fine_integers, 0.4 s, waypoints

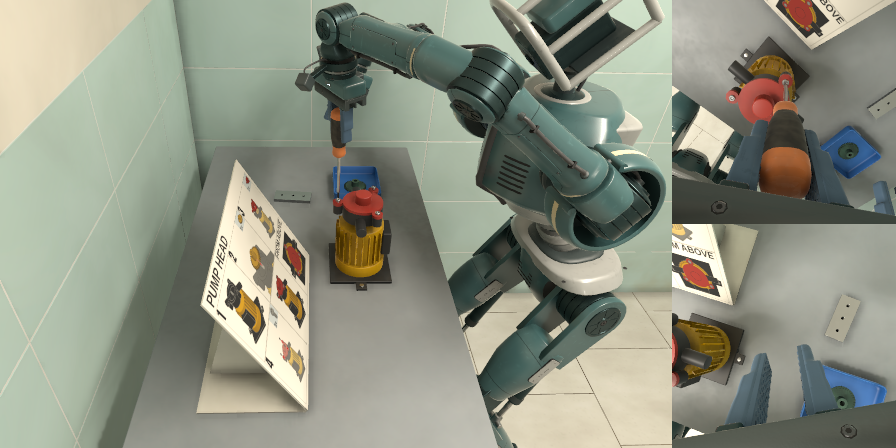R 405 -288 278, 39 15 -91, 35 -94 -1, 24. L 432 -86 342, -7 -3 -100, 34 -94 1, 29. Base. Camera 644 824 808, -18 -78 -59, -98 20 3
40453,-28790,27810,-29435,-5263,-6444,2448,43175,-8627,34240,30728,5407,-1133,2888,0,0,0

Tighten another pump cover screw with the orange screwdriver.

40433,-28791,27804,-29434,-5265,-6449,2448,43193,-8650,34292,24356,19066,-949,0,1,-2,0
